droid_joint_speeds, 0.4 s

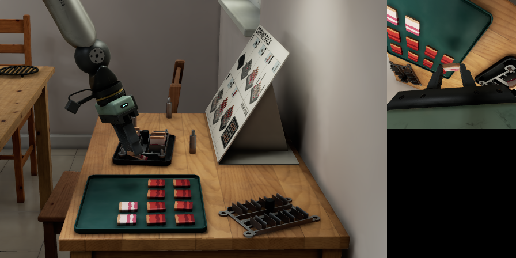R joints 5 29 1 123 -28 6 -7, 543 -47 88, 38 -7 -92, -45 86 -25, 37. Torso joints 582. Base. Camera 600 -1338 564, 6 95 -31, 100 -5 2

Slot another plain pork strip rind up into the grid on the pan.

[-0.38, 0.08, 0.09, -0.42, -0.08, 0.85, -0.11, 0.68, 0.000, 0.000, 0.000, 0.000]
